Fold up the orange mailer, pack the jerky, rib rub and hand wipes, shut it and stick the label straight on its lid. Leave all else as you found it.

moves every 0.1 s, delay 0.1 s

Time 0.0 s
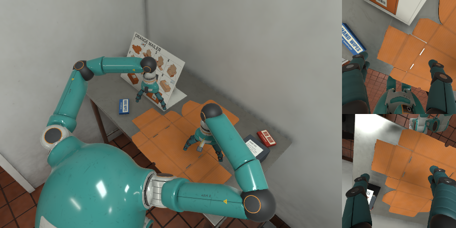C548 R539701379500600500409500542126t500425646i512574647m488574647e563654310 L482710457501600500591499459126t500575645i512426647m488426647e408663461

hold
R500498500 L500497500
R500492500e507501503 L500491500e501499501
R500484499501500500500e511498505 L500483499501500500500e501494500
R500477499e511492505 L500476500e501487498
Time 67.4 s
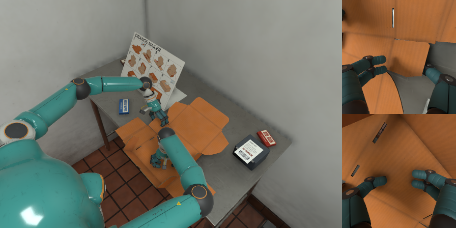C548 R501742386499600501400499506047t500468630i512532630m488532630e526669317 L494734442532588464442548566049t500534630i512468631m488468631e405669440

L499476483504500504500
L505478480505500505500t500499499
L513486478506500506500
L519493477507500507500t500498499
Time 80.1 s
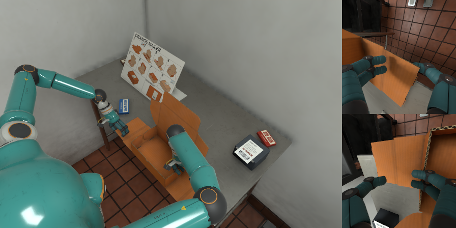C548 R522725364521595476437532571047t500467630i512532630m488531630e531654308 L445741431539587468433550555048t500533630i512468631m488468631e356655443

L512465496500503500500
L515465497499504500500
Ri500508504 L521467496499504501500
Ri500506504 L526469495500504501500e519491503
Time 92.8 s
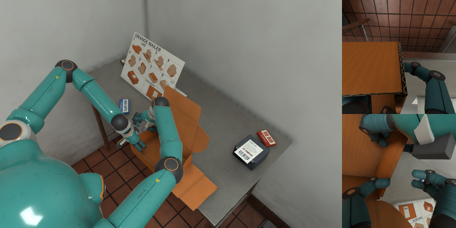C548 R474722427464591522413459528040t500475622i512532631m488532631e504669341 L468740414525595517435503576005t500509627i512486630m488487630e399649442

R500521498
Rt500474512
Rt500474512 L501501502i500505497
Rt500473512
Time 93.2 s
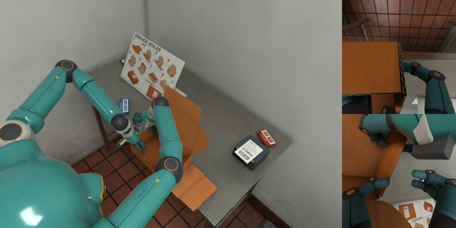C548 R474722427464591522413459528041t500474623i512532631m488532631e504669341 L468740414525595517436503576005t500508627i512486631m488487630e399649442

hold
Rt500472512
Rt500472512
Rt500472512 Lt500497499i500503498m500505497
Rt500472512 Lt500499500i500501500m500501500
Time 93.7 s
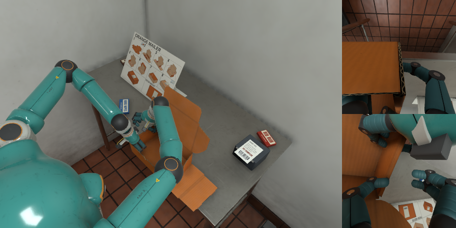C548 R474722427464591522413459528042t500473624i512532631m488532631e504668341 L468740414525595517436503576005t500508627i512485631m488487630e399649442

Rt500472511 Lt500501500i500499500m500499500
Rt500472511 Lt500503500i500497500m500497500
Rt500472511 Lt500504500i500496499m500496499
Rt500471511 Lt500510501i500493500m500493500
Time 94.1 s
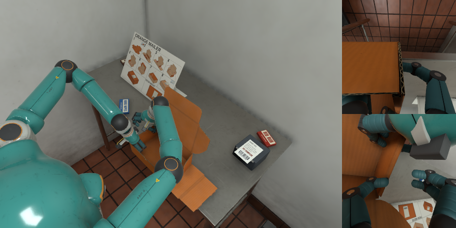C548 R474722427465591522413459528043t500472624i512532631m488532631e504668341 L468740413525595517436503576011t500511627i512483631m488484631e399649442

Lt500518503i500486500m500486500
Lt500519502i500486500m500486500
Rt500471510 Li500490500m500489500
Lt500507500
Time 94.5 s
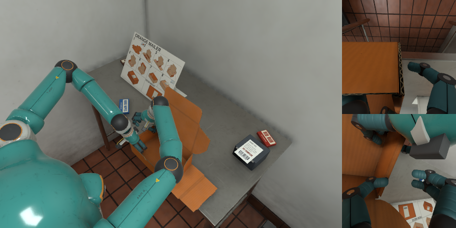C548 R474722427465591522413459528044t500471624i512532631m488532631e504668341 L468740413525595517436503576043t500530629i512469631m488470631e399649442

Rt500471510
Rt500471510
hold
hold
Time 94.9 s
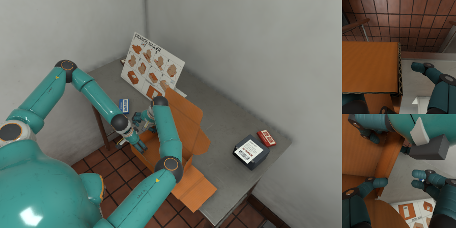C548 R474721427465591522413459528045t500470624i512532631m488532631e504668341 L468740413525595517436503576048t500533629i512468631m488468631e399649442

R502518499
R502505500
R504493498499500504500
R508485492499502504500t500478507
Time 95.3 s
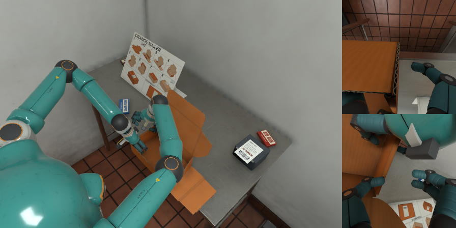C548 R474719427465591521413460530063t500452633i512532631m488532631e505667341 L468740414525595517436503576048t500533629i512468631m488468631e399649442

R513479480500504504500t500501501
R523480462500507503500t500519497e539493461
R530487450498510503500t500522495e544496450 L499495497
R532489447498511504500e540497446 L500480498
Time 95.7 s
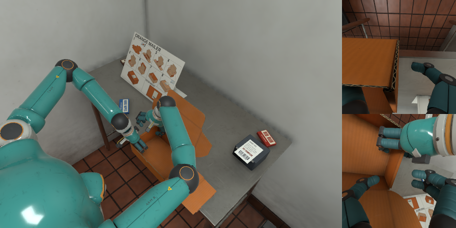C548 R483710412464590524419457539055t500460633i512532631m488532631e521664326 L468738414525595517436503576048t500533629i512468631m488468631e399648442

R532489448498510504500t500507497e533496445 L501468499
R531488447497510503500 L500464500
R532491446496511502500 L500465499
R532492447497511502500 L501466499
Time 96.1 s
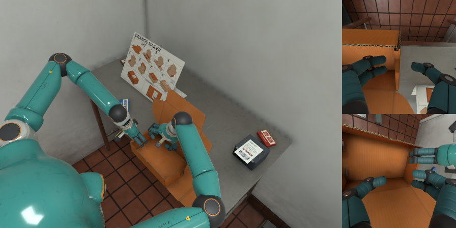C548 R497705389465589528428455553048t500467629i512532631m488532631e533662301 L469722414525595517436503576048t500533629i512468631m488468631e395638441

R532495447498510502500 L505472498499505503500
R531501446499510502500e508494438 L510484496499512506500
R531506446499511502500e502493436 L516494492498519508500
R530510447500511501500e496494437 L519501490498523509500
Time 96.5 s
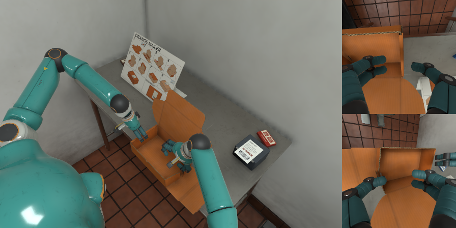C548 R511704366467589532439454564048t500467629i512532631m488532631e537659273 L472714411520597512449500586048t500533629i512468631m488468631e398634439

R529514449500510500500e491493440 L521503490498525510500
R525521451500509501500 L521507490497525511500
R523525455500508501500 L521506490497525510500
R521530457500507501500 L520507490498524509500
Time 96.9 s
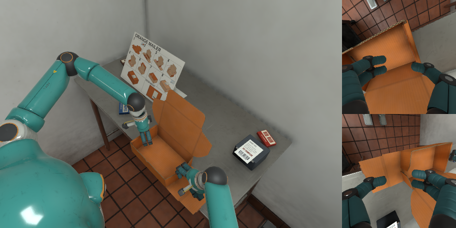C548 R523712345472588538449453572048t500467629i512532631m488532631e532656248 L481715406507600502485499599048t500533629i512468631m488468631e411637435

R518529463501506500500 L517511492498520507500
R514524471500505500500 L511520494499513505500
R509515481500503500500 L505528497500507503500e514514496
R504507492 L501533500e509515498
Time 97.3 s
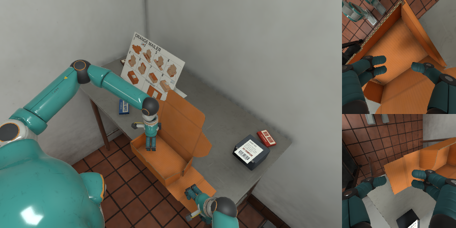C548 R529721332475588541455452575048t500467629i512532631m488532631e527654237 L486723403499600500507500600048t500533629i512468631m488468631e420643432

L499535501e505518500
L500535500e504518500
L499534499e505519499
L500527500e503515499
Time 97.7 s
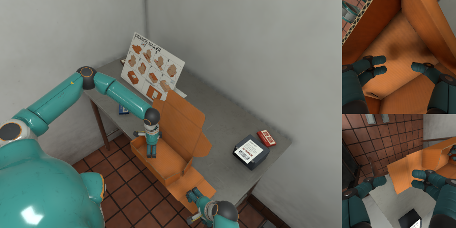C548 R529722331475588541455452575048t500467629i512532631m488532631e527654237 L486738404499600500507500600048t500533629i512468631m488468631e422651431

L500520500
L499517500
L499512501
L499512501t500501501
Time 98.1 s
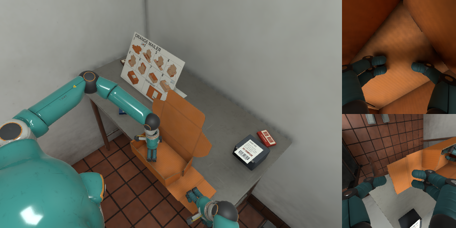C548 R529722331475588541455452575048t500467629i512532631m488532631e527654237 L486742403500600500507500600047t500533628i512468629m488469629e423654431

Lm500499502
hold
Li500499503m500499503
hold
Lt500500503m500498504
R501499500 Li500499504
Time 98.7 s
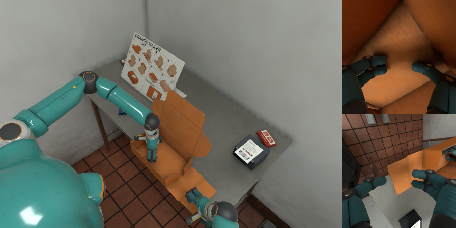C548 R529722331475588541455452575048t500467629i512532631m488532631e527654237 L486742403500600500507500600048t500533628i512469629m488469629e423654431

R501498500 Li500498504
Lt500500503
Li500498504m500497504
hold
R502501501
R502506502 Lt500501503
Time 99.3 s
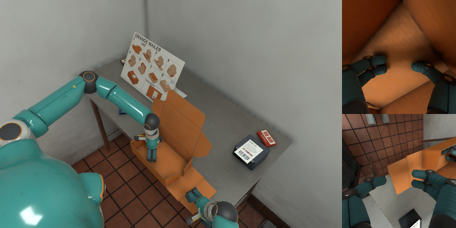C548 R529721331475588541455452575048t500467629i512532631m488532631e527654237 L486742403500600499507500600047t500533629i512468630m488469630e423654431

R502513504 Li500497504
R503522506500499501500 Lm500496504
R504530507501499501500e505515508
R504533508e505516509
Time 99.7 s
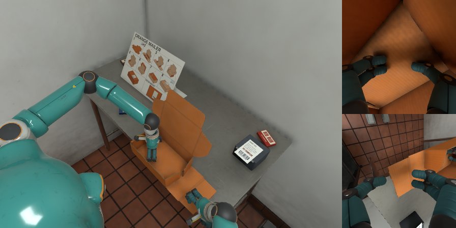C548 R529729333474587541454452575048t500467629i512532631m488532631e528659239 L486742403500600499507501600047t500533630i512468631m488469631e423654431

R504532508501499500500 Lm500496503
R502529509501499500500 Lt500502502
R499523510
R493513513
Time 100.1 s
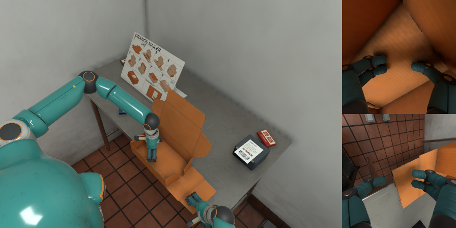C548 R530742336473587542454450573048t500467629i512532631m488532631e530667244 L486742403500600499507501600047t500532630i512468631m488469631e423654431

R488504517 Li500496503m500495503
R488495517
R490487514500499500500
R494477511500498500500 Lt500503502
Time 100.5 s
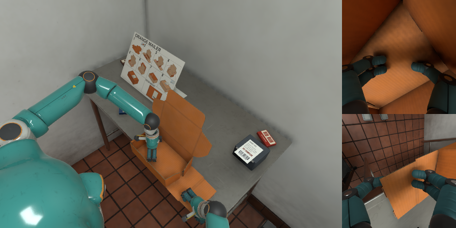C548 R525742342473587542454450573048t500467630i512532631m488532631e532669248 L486742404500600499507501600047t500532630i512468631m488468631e423654431

R497468510500497500500t500500501 Lm500495503
R499466514500497501500
R499468520500496501500e506490515
R499470524500496500500 Lm500494503
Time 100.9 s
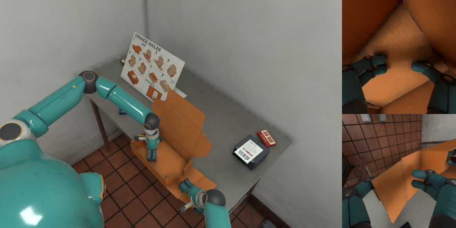C548 R523729347471587541451450571050t500466631i512532631m488532631e533665252 L486742403500600499507501600047t500532629i512468630m488469630e423654431

R498472526500496500500t500502499 Lt500503502
R496477529500496500500
R493481532500496500500 Li500495503
R489484534500496500500t500502499
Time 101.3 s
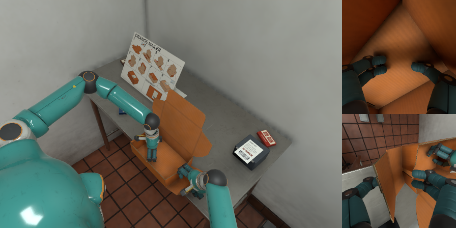C548 R521717359469587539446450568049t500466630i512532631m488532631e536664264 L487742403500600499507501600047t500533629i512468630m488469630e423654431

R487488533500497500500t500502499
R484492532500497500500t500502499
R482496531500497500500 Lm500493503
R482499528499498499500e499499531
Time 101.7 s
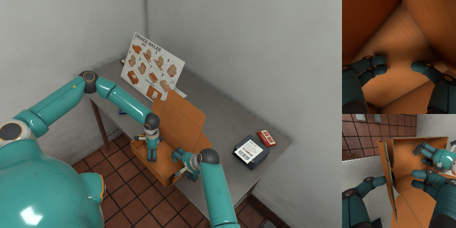C548 R514712373467587537442450565048t500467629i512532631m488532631e537665278 L487742404500600499507501600047t500532629i512468630m488468630e423654431

R484500523498499498500e499496527
R494488506e500491509 Lt500503502i500495504m500493504
R504474489t500501500e501485490
R512466478t500501501 Lt500503502
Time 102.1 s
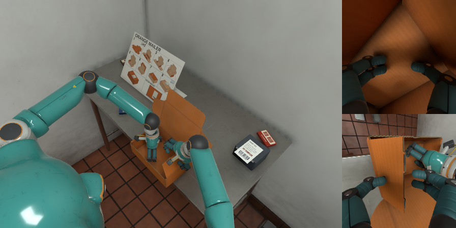C548 R509708378468588535441453565048t500467629i512532631m488532631e537661283 L487742404500600499507501600047t500532629i512468630m488468630e423654431

R516469472501500501500t500501501
R520482467501500502500 Lt500502502
R525497464501500502500
R529509461501499502500t500499500
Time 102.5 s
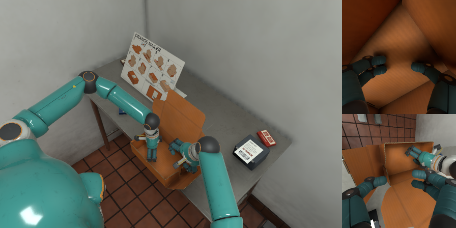C548 R517697365467587536441451565047t500468630i512532631m488532631e536657268 L487742404500600499507501600047t500532629i512468630m488468630e423654431

R531515460501499502500e493499459
R531517459501500502500
R530517460
R525514467501500501500
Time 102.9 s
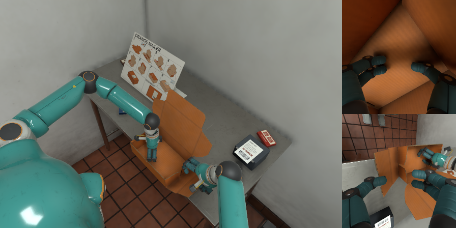C548 R529703347465585538443448563048t500467630i512532631m488532631e533656250 L487742404500600499507501600047t500532629i512468630m488468630e423654431

R519511477
R511506488
hold
hold
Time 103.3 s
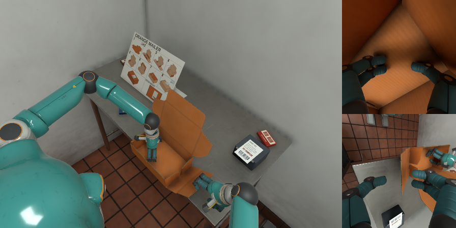C548 R536707338464585539443447563048t500467630i512532631m488532631e531656245 L487742404500600499507501600047t500532629i512468630m488468630e423654431

hold
Lt500502502
hold
R501502501 Li500495505m500493505
hold
R501502501
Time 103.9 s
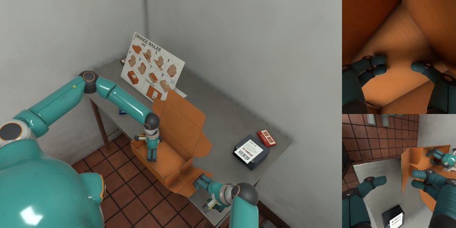C548 R536707338465585539443447563048t500467630i512532631m488532631e531656246 L487742404500600499507501600047t500532629i512468631m488468631e423654431

Lt500501502
Lm500492504
R502502501500500501500 Li500495504
R504509498
R506519495501500501500
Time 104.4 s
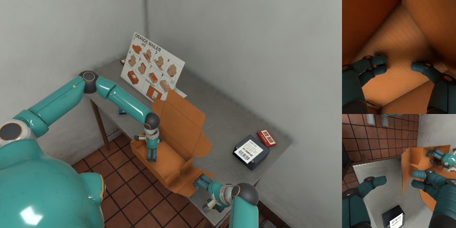C548 R536708338464585539443447563048t500467630i512532631m488532631e531657246 L487742404500600499507501600047t500532630i512468631m488468631e423654431

R508532493502500502500 Lt500502502
R509541492503500503500e498513495
R506543495504500503500
R499538502504500503500
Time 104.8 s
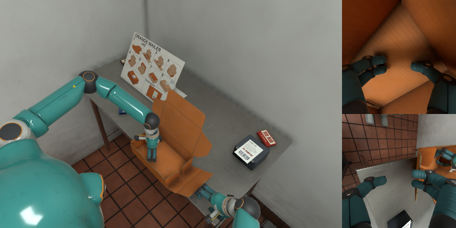C548 R539724335461581543445442560048t500467630i512532631m488532631e530663244 L487742404500600499507501600047t500532630i512468631m488468631e423654431

R490522512503500503500
R483503521
R480491525 Lm500493503
R479488525500500501500 Lt500503502i500496503
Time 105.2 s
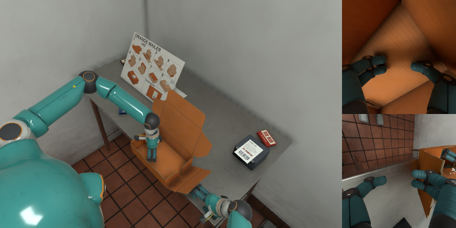C548 R532727342459579545447439558048t500467630i512532631m488532631e531667247 L487742404500600499507501600047t500532630i512468631m488468631e423654431

R480485525501500501500
R480485524e505496513
R480487524501500501500e505496515
R480489525501500502500
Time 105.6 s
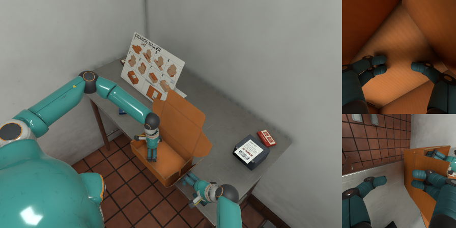C548 R522721353458578546447438558048t500467630i512532631m488532631e534666253 L487742404500600499507501600047t500532630i512468631m488468631e423654431

R479493526502500502500
R478497527
R479503525502500502500
R481507524503500503500
